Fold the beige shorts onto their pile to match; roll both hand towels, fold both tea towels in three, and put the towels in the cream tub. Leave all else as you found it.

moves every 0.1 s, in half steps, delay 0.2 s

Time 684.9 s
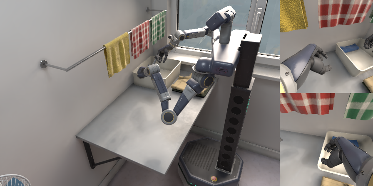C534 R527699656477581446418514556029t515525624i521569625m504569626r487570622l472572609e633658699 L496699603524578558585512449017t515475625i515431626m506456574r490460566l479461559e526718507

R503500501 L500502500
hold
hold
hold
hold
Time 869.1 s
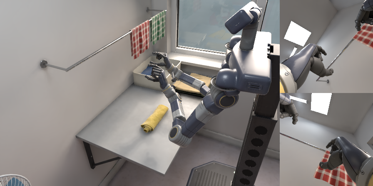C534 R508666601403474504525405481039t515509624i515584625m506543574r490540566l479539560e607722560 L499665555409475532471595492039t516490624i515416625m506457574r490460566l479461560e535708457

R502498496
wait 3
B503500496
R502498499 B512501483
B523502466
B534502452
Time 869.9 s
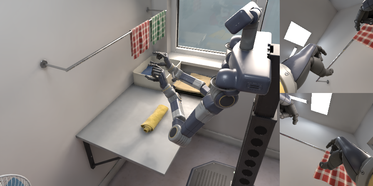C534 R509665602404474505525405481039t515509624i515584625m506543574r490540566l479539560e607722560 L499665556409474533470595492039t516490624i515416625m506457574r490460566l479461560e534708458

B541502442
B544502436
B543502437
B539502444
B531501456
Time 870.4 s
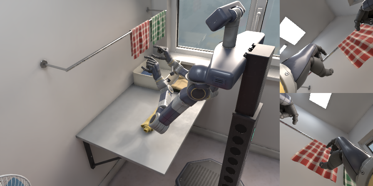C534 R513666633406475525520405477039t515509624i515584625m506543574r490540566l479539560e602722570 L494666590418475551470595498039t516490624i515416625m506457574r490460566l479461560e511708483

B520501471
B508500488
hold
hold
hold
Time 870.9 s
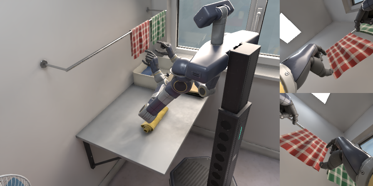C534 R519666650410474536517405474039t515509624i515584625m506543574r490540566l479539560e599722578 L495666610424475560470595502039t516490624i515416625m506457574r490460566l479461560e497708505

hold
hold
hold
hold
hold
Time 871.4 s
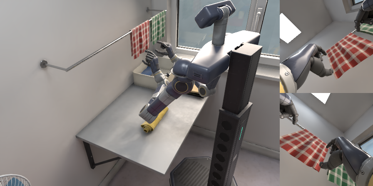C534 R519666650410474535517405474039t515509624i515584625m506543574r490540566l479539560e599722578 L495666609424475560470595502039t516490624i515416625m506457574r490460566l479461560e497708505

hold
R488502507t500501500i500499500 L489506509t499498500i500502500
R475506517501500502500t500505500i500494500m500500499r500500499l500500499 L478512518501500502500t499499500i500501500
R472508519t500503500i500497500m500500501r501500500l500501500 L474514520502502503500t500495500i500505500m500500499r500500499
R473508518501500502500t500504500i500496500m500501500 L473512518t500497500i500503500m500499500r500500501
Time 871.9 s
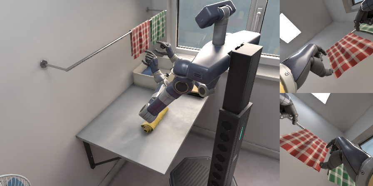C534 R518666651410474535517405474039t515510624i515584625m506543574r490540566l479539560e598721579 L494666610424474560469595502038t515489624i515417625m506457574r490460566l479461560e497707506

R476504514501500502500t500501500i500499500m500500501l500500501 L477508516t500497500i500504500r500500499
R478502513501500502500t500502500i500496500m500500499r499500500l500499500 L480508514501502502500t500498500m500500501r500500501
R478502513501500502500i500499500m500500501r499500500 L480506514t500497500i500504500m500501500r500500499
R478502513t500503500i500496500m500500499l500500499 L479502512501500502500t500499500i500501500r500500501
R481500511t500501500i500501500m500500501 L481500511t500497500i500504500m500500499r500500499
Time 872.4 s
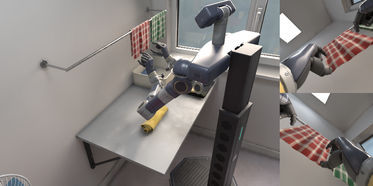C534 R510668656411472535519406473032t515514624i515578625m506543574r490540566l479539560e591718584 L487670616426472561467594504031t515485624i515422625m506456575r490460566l479461560e494704509

R483500510i500499500 L480500509t501500500i500499500m500499500r500500501
R483498510i500501500 L482498508t501500500r500499500
R484498509t500501500l501500500 L484498509t500501500i500499500r500500501
R485498506 L486500508
R487498505 L488498507
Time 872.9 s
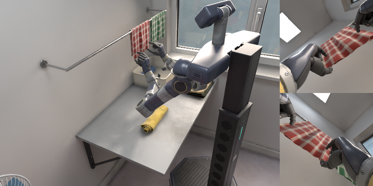C534 R504668659411472535520406473030t515516624i515577625m506543575r490540566l478539559e586715588 L481670619426471561467594504029t515484624i515423625m506456574r490459566l479461560e493702512

R492498502 L492498502r500500499
hold
hold
hold
hold
hold
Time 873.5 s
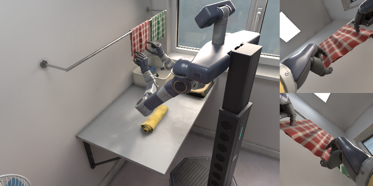C534 R502668661411472535519406473029t515516624i515577625m506543575r490540566l479539559e584713590 L478670620426471561467594504030t515484624i515423625m506456574r490460566l479461560e492701513

hold
R502498499
R502498499501498502500
R502500499503498505500 L502498499505502504500
R499500498505498509500 L500500500508502509500
R500500500505498513500 L500502500506502510500
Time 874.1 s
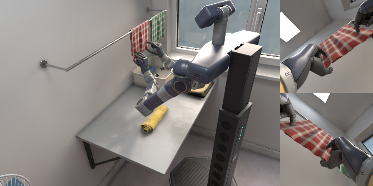C534 R502668661411471534521406473029t515516624i515577625m506543575r490540566l479539559e584713590 L478670620426471561466594504030t515484624i515423625m506456574r490460566l479461560e492701513

R502500499505498513500t500503500i500497500 L499500498508502509500t500497500i500502500
Rt500504500i500496500m500500499 L501496497506502506500t500496500i500504500
R502494496t500502500i500498500 L503494498t500498500i500502500
R502492496t500502500i500498500 L505494497t500498500i500502500
R502492496t501507499i501493499m500500499r500500499l500500499 L505492497t500494499i500506499m500500498r500500499l500500499
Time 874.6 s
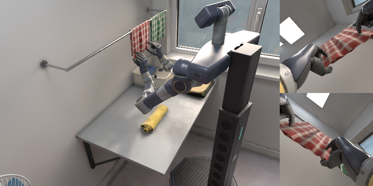C534 R501668661413462532529409470025t515519624i515574625m506543574r490540566l479539559e581710593 L478670621430462560460591510026t515481624i515426625m506456574r490460566l479461560e491699516

R502492496t500504500i500495500m500500501r501500500l500500501 L503492498t500496500i500504500m500501500r500500501l501500500
R502492496t500502500i500499500 Lt500496500i500504500
Rt500506499i500495499m500500499r500500499l500500499 L501496497t500497500i500502500m500500501r499500500
Rt500512497i501488497m500500497r499500497l500500497 Lt500491498i501509498m500500498r500500497l500500498
Rt501513497i502487497l501500497 Lt501487497i502513497m500500497
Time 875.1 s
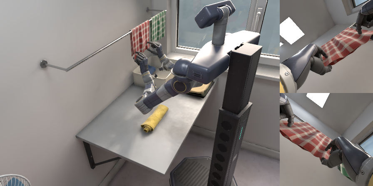C534 R502666661413462532529409470018t515523624i515570625m506543574r491540566l479539560e581711592 L479668621430462560460591510018t515476624i515430625m506457574r490460566l479461559e491699516

Rt501510498i501491498m500500497r500500497l501501497 Lt501488497i502512497m500500497r500500497l500500497
Rt500506499i500494499m500500497r500500497 Lm500500497r500500497l501500497
Rt500504499m500500497l500500498 L503498498t500498500i500502500m500500497r500500497
Rt500504499i500496499m500500497r500500497l500500498 Lt499509503i498491503m500500504r500500504l500500503
Rt500504499i500496499m500500497l500500498 Lt499507503i498492503r500500504
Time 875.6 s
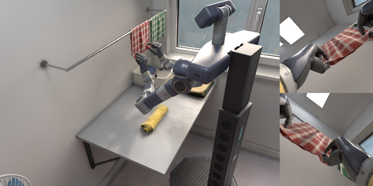C534 R502666661413462532529409470000t516539621i517555622m507543569r490540561l479540555e581711592 L479668621430462560460591510000t516462621i518444622m506457570r490460562l479461556e491699516

Rm500500497r500501497l500501498 Lt500498500i500501500m500500502r500499502l500500502
Rm500500497l500501498 Lt501488497i501511497m500500497r500500497l500500498
R502498496t500505499i501495499r500501498l500501498 Lt501488497i502512497r500500497l501500497
Rm500501498r500501499 Lm500500497r500500497
Ri501494498l500501499 Lt500495499m500500497r500500497l501499498
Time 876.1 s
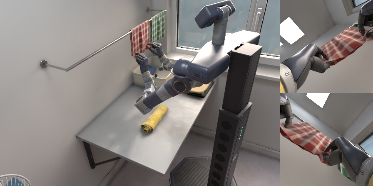C534 R502666661413462532529409470000t516540621i517555623m507543565r490541557l478541552e581711592 L479668621430462560460591510000t516461622i517445623m506457571r490460563l479461557e491699516

Rt500506499i501493498m500501499r500501499 Lt500494498i500505498m500500497l500500498
Rr499501499 Lt500494498i500506498m500500497r500500497l500500498
Ri501493498r499501499 Lt500494498i500507498m500500497l500500498
Rt500507498i501492497 Lm500500497r500499497l500499498
Ri501491497r500501500
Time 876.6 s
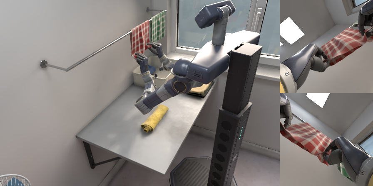C534 R502666660413462532529409470000t516541622i517555624m507545563r490542556l478542551e581711592 L479668621430462560460591510000t516459622i517445623m507457567r490460559l479461554e491699516

Lt501493498i501507497m500499498l500499499
Lr499499499l500499499
Rt501508498 Lm500499499
Rt501508497 Lm500499499r499498499l500499499
Ri502491497
Ri502490496
hold
Rt500509497
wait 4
R505496497499500498500 L505496497499500498500
R512496493496500493500 L512494493496500493500
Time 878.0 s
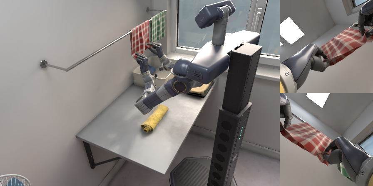C534 R502666660413462532529409470000t516541623i517554624m507545563r490543556l478542551e581711592 L479668621430462560460591510000t516459622i517446623m507455563r490457556l478458551e491699516

R524496486494500490500 L521492485494500490500
R536494482494500490500 L534488478494500490500
R543492478492500491500 L542488476496500489500
R549492476492500491500 L546488476496500489500
R550492475494500490500 L545488474494500490500
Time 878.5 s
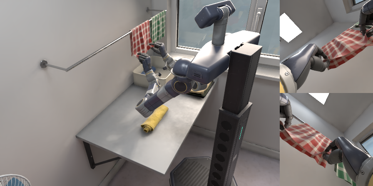C534 R507666658410470533522406474000t516541623i517554624m507545563r490543556l478542551e586715587 L485666617427470562467594506000t516458622i517446623m507455563r490457556l478458551e492702512

R549492476495500491500 L545488474494500490500
R545494478493500492500 L544490477494502490500
R545494481492498491500 L541492479496502489500
R543494482492498491500 L541492479496500489500
R543494482492498491500 L542492480496500489500
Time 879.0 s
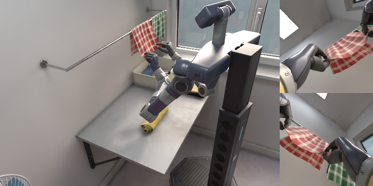C534 R521664652408481535513403481000t516541623i517554624m507545563r490543556l478542551e598721579 L497664611425482563478597501000t516458622i517446623m507455563r490457556l478458551e497708507

R543494482492498491500 L543492482497502490500
R545492481492500491500 L545494481496502489500
R545492481492500491500 L545494481496500489500
R546492483492498491500 L546492483496500489500
R547494485492498491500 L548494484496502489500
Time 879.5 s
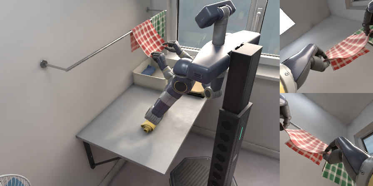C534 R532663647406493535503401489000t516541623i517554624m507545563r490543556l478542551e608724573 L508663606424494565489599497000t516458622i517446623m507455563r490457556l478458551e504713506

R548494484494498490500 L548494484496502489500
R547492482494498490500 L548494484494500490500
R548492484492500491500 L550496483494500490500
R536496486493500492500 L537496488497502490500
R515498494 L515496494
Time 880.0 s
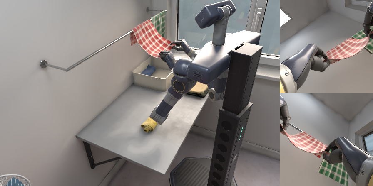C534 R546662643406505534493400496000t516541623i517554624m507545563r490543556l478542551e614724567 L522662603424505565500600492000t516458622i517446623m507455563r490457556l478458551e512716510

hold
hold
Li501507498
hold
R502498496 Lt500493498
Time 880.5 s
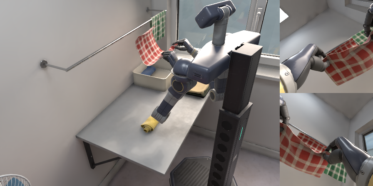C534 R549662642406508533491400498000t516541623i517554624m507545563r490543556l478542551e615724566 L525662602425509566503600491000t516458622i517446623m507455563r490457556l478458551e514716513

R502496496 L502498496i501508497
R502496496 Lt500492497
hold
hold
hold
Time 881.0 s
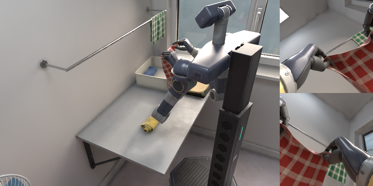C534 R549662642406508533491400498000t516541623i517554624m507545563r490543556l478542551e615724566 L525662602425508566503600491000t516459622i517446624m507455562r490457556l478458551e514716513

hold
hold
hold
hold
hold
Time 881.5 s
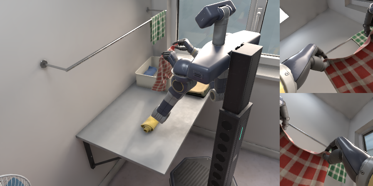C534 R549662642406508533491400498000t516541623i517554624m507545563r490543556l478542551e615724566 L525662602425508566503600491000t516459622i517446624m507455562r490457556l478458551e514716513

hold
hold
hold
hold
hold
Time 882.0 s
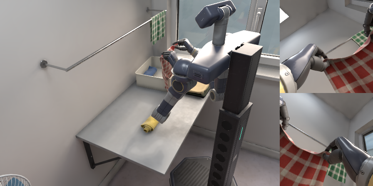C534 R549662642406508533491400498000t516541623i517554624m507545563r490543556l478542551e615724566 L525662602425508566503600491000t516459622i517446624m507455562r490457556l478458551e514716513

hold
hold
hold
hold
hold
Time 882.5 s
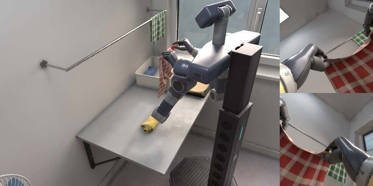C534 R549662642406508533491400498000t516541623i517554624m507545563r490543556l478542551e615724566 L525662602425508566503600491000t516459622i517446624m507455562r490457556l478458551e514716513

hold
hold
hold
hold
hold
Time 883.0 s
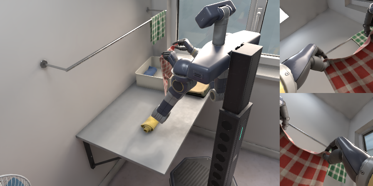C534 R549662642406508533491400498000t516541623i517554624m507545563r490543556l478542551e615724566 L525662602425508566503600491000t516459622i517446624m507455562r490457556l478458551e514716513

hold
hold
hold
hold
hold
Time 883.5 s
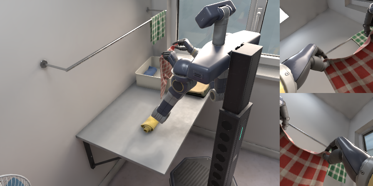C534 R549662642406508533491400498000t516541623i517554624m507545563r490543556l478542551e615724566 L525662602425508566503600491000t516459622i517446624m507455562r490457556l478458551e514716513

hold
hold
hold
hold
hold
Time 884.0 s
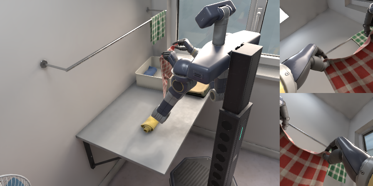C534 R549662642406508533491400498000t516541623i517554624m507545563r490543556l478542551e615724566 L525662602425508566503600491000t516459622i517446624m507455562r490457556l478458551e514716513

hold
hold
hold
hold
hold
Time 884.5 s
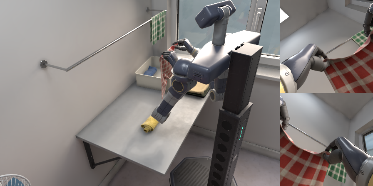C534 R549662642406508533491400498000t516541623i517554624m507545563r490543556l478542551e615724566 L525662602425508566503600491000t516459622i517446624m507455562r490457556l478458551e514716513

hold
hold
hold
hold
hold
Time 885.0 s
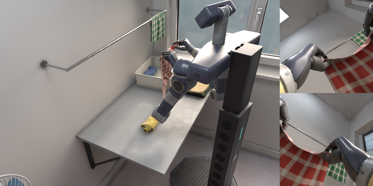C534 R549662642406508533491400498000t516541623i517554624m507545563r490543556l478542551e615724566 L525662602425508566503600491000t516459622i517446624m507455562r490457556l478458551e514716513

hold
hold
R495480503498500497500 L494480501499500498500
R491460508497498495500 L490460506497500495500
R488452511496498493500 L489452509498500492500
R488452511496500493500 L487452510498500492500
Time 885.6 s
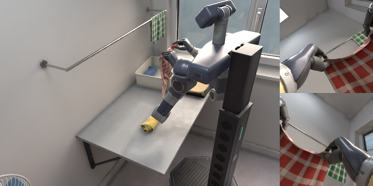C534 R548660643406509533490401499000t516541623i517554624m507545563r490543556l478542551e614724567 L525660602425509566503599490000t516459622i517446624m507455562r490457556l478458551e514716514

R489452509494500494500 L488452507496502493500e486476540
R490452506494500494500e476488553 L490452506497502495500
R490452506497500495500 L488452507499500494500
R489452509497500495500 L488452507498502492500
R489452509496500493500 L488454507496502493500
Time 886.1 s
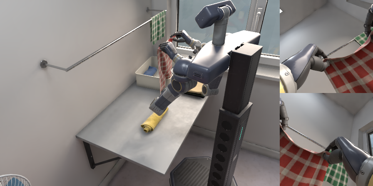C534 R545648646407517531484401503000t516541623i517554624m507545563r490543556l478542551e605722581 L521648605426516566510599487000t516459622i517446624m507455562r490457556l478458551e511710525

R488452507495500491500 L488454507494500494500
R488452507497500490500 L488452507493500492500
R488452507497500490500 L488452507495500491500
R488452507497500490500 L488452507496500493500
R488452507497502490500 L487452505496500493500
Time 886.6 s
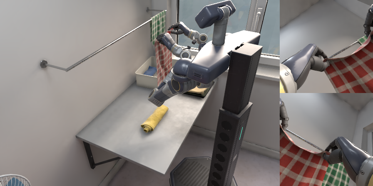C534 R541635649408525531476403507000t516541623i517554624m507545563r490543556l478542551e596715598 L517635608428525565518597482000t516459622i517446624m507455562r490457556l478458551e511701537

R487452505496500493500 L487452505495500491500
R487456505496500493500 L489456504493500492500e496456533
R492472502 L494474501
L496490498
L500498496
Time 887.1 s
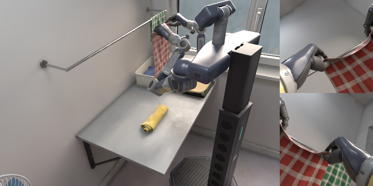C534 R538623652410534529468406511000t516541623i517554624m507545563r490543556l478542551e590703613 L514623611431534564525594477000t516459622i517446624m507455562r490457556l478458551e511689548

hold
hold
hold
R498500497 L498500497
L496500498
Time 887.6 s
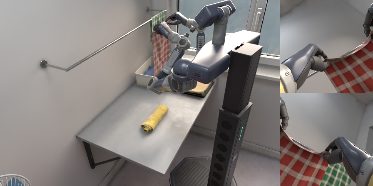C534 R538622652411534530468406511000t516541623i517554624m507545563r490543556l478542551e590702614 L513622611431534563525594477000t516459622i517446624m507455562r490457556l478458551e511688548

L498500497
R500498496
hold
hold
hold
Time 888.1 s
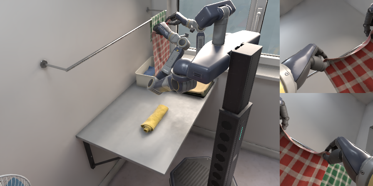C534 R537622652411534530468406511000t516541623i517554624m507545563r490543556l478542551e590702613 L513622611431534563525594477000t516459622i517446624m507455562r490457556l478458551e510689548

hold
hold
hold
hold
hold
